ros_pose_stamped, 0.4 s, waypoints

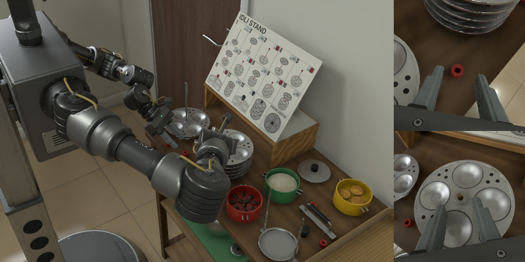R 506 -277 1009, 58 50 -64, 65 -76 0, 34. L 424 -105 922, 42 -57 -71, -81 -59 0, 42. Base. Camera -102 -1129 1962, 39 65 -65, 86 -51 0
right_pose: {position: {x: 0.5055, y: -0.2769, z: 1.0086}, orientation: {x: -0.851, y: -0.313, z: -0.396, w: 0.146}}
right_gripper: {position: 0.0341}
left_pose: {position: {x: 0.4244, y: -0.1050, z: 0.9223}, orientation: {x: 0.822, y: -0.421, z: 0.342, w: 0.174}}
left_gripper: {position: 0.0422}
base: {forward: 0.0000, left: 0.0000, turn_left: 0.000}

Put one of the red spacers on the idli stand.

right_pose: {position: {x: 0.5056, y: -0.2768, z: 1.0080}, orientation: {x: -0.851, y: -0.313, z: -0.395, w: 0.146}}
left_pose: {position: {x: 0.4313, y: -0.1124, z: 0.9059}, orientation: {x: 0.823, y: -0.420, z: 0.341, w: 0.175}}
base: {forward: 0.0002, left: 0.0000, turn_left: 0.000}
